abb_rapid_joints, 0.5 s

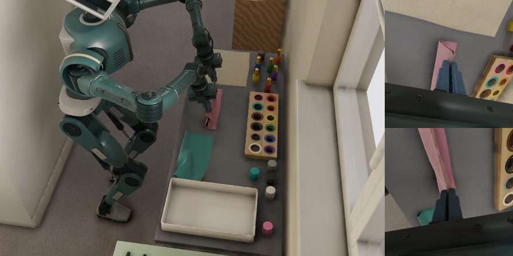R joints 97 30 -105 105 -103 73 -13, 491 -94 87, 29 0 -96, 96 0 29, 2. L joints 93 32 -100 105 74 -77 -13, 489 99 84, 29 1 -96, 96 1 29, 3. Torso joints 365. Base. Camera 625 -1363 1399, -10 66 -75, 99 16 0
T_ROB_R: MoveAbsJ [97.4,30.4,-105.1,104.6,-103.3,72.9,-12.8], vmax, fine, tool0;
T_ROB_R: g_MoveTo 2.3;
T_ROB_L: MoveAbsJ [92.8,31.6,-100.1,105.0,73.6,-77.3,-13.2], vmax, fine, tool0;
T_ROB_L: g_MoveTo 2.5;
Set_torso [364.5];
Set_base [0.0,0.0,0.0];

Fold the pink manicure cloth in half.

T_ROB_R: MoveAbsJ [95.5,32.2,-108.8,115.0,-118.2,71.7,0.1], vmax, fine, tool0;
T_ROB_R: g_MoveTo 2.4;
T_ROB_L: MoveAbsJ [90.6,33.2,-103.9,115.1,59.6,-76.7,-1.3], vmax, fine, tool0;
Set_base [0.0,-0.2,0.0];
